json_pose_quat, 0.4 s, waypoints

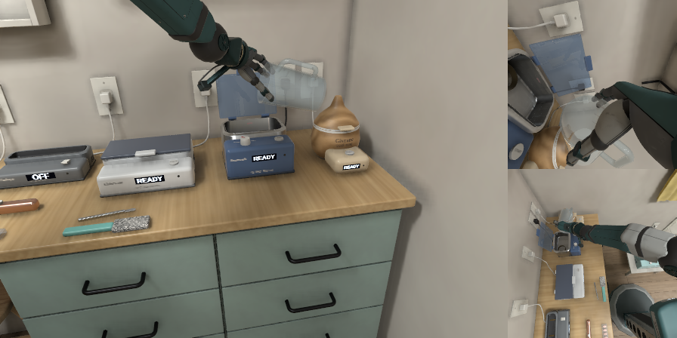R 627 598 1008, 67 15 -72, 15 93 33, 96, tips 15 -14 122, 22 103 125, 4 100 126. Camera 455 -226 1198, 13 88 -46, 99 -17 -4
{"arm": {"position": [0.627, 0.598, 1.008], "rotation": [0.348, 0.130, 0.919, 0.131], "gripper": 0.096, "thumb": [0.015, -0.014, 0.122], "index": [0.022, 0.103, 0.125], "middle": [0.004, 0.100, 0.126]}}

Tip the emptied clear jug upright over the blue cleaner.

{"arm": {"position": [0.625, 0.576, 1.029], "rotation": [0.207, 0.262, 0.930, 0.153], "gripper": 0.085, "thumb": [0.014, 0.020, 0.126], "index": [0.021, 0.077, 0.129], "middle": [0.004, 0.082, 0.125]}}
